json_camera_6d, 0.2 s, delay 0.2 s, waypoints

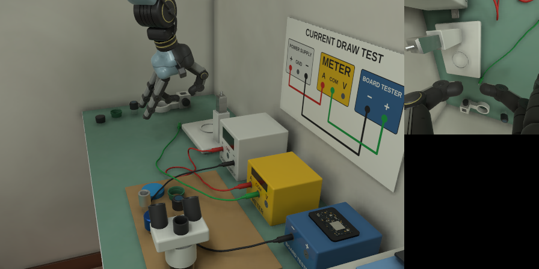R -52 -112 1148, 23 71 66, -92 39 -9, 29, tips 0 -27 157, 30 124 158, 0 25 160, -30 124 157. Camera 1321, -1 -89 -45
{"arm": {"position": [-0.052, -0.112, 1.148], "rotation": [0.321, 0.589, -0.742, -0.918, 0.386, -0.091], "gripper": 0.029, "thumb": [0.000, -0.027, 0.157], "index": [0.030, 0.124, 0.158], "middle": [0.000, 0.025, 0.160], "ring": [-0.030, 0.124, 0.157]}}

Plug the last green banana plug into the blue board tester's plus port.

{"arm": {"position": [-0.077, -0.084, 1.240], "rotation": [0.688, 0.349, -0.637, -0.726, 0.338, -0.599], "gripper": 0.029, "thumb": [0.000, -0.028, 0.157], "index": [0.030, 0.125, 0.157], "middle": [0.000, 0.025, 0.160], "ring": [-0.030, 0.124, 0.156]}}
